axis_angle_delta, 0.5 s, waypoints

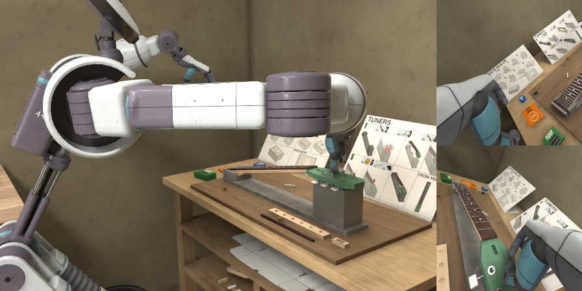R 760 -160 168, -1 -1 -100, 63 78 -1, 0, tips 24 43 133, 27 71 135, 9 53 89. L 561 517 352, 1 0 -100, -100 0 -1, 42, tips 22 -16 147, 21 -101 148, 9 -55 93. Base. Camera -19 -1274 566, 33 92 -23, 94 -35 -4

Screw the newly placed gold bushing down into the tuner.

right position: -0.2 -0.1 0.0; rotation: 0.00 -0.02 -1.00 36.1; thumb: 0.1 0.7 -0.2; index: 0.1 -0.7 -0.3; middle: 0.0 0.0 -0.7
left position: 0.0 0.0 -0.1; rotation: 0.31 -0.49 -0.82 0.6; gripper: 4.1; thumb: -0.1 -0.1 0.0; index: 0.0 0.0 0.0; middle: 0.0 0.0 -0.1
base: 0.0 -0.1 0.0
